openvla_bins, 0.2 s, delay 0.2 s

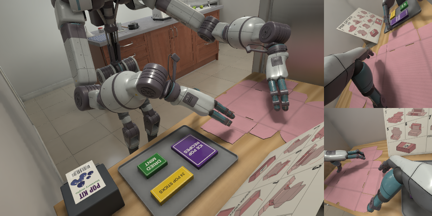R 181 -1 709, 55 20 81, 67 48 -57, 119, tips 21 -14 151, 30 131 153, 6 130 154. L 443 -36 767, 30 87 40, 33 -48 81, 119, tips 21 44 130, 30 -160 131, 6 -160 132. Base. Camera 1363, -14 -83 -54

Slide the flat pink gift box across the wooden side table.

128 128 128 128 128 128 252 128 124 127 128 129 128 128 128 128 128 128 128 128 128 128 255 128 128 128 128 128 128 128 128 128 128 128 128
